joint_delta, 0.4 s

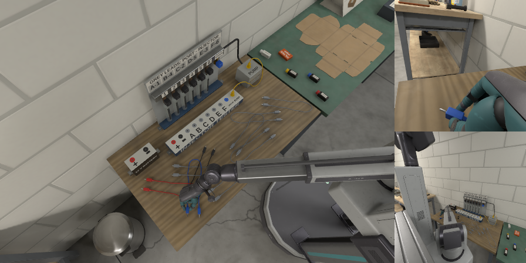R joints -59 73 227 42 -40 -19, 353 734 825, -43 24 -87, 46 89 2, 0, tips 16 41 122, 15 65 122, 7 34 80, -8 29 68, -17 31 59. Torso joints 696. Base. Camera 199 753 1949, 38 -20 -90, -50 -87 -2

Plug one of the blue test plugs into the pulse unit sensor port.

R505563468504497495501t500510496i501491498m500499495r500500496l500500499
